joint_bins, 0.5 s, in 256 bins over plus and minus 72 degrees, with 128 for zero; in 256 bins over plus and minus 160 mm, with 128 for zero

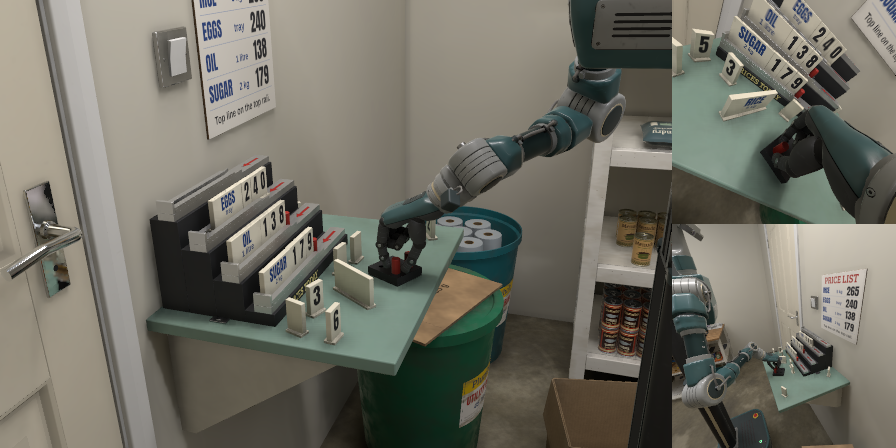R joints -5 34 -53 117 -26 -68 71, 355 -69 835, 14 -1 -99, 99 -6 14, 8, tips 15 30 124, 16 62 126, 6 44 74, -10 40 66, -21 39 59. Torso joints 844. Base. Camera 128 951 1331, 29 -88 -37, -95 -30 -4

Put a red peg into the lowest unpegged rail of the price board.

128 128 128 128 128 128 128 0 128 133 127 129 122 126 128 128 128 128 128 127 128 128 127 128 128 128 128
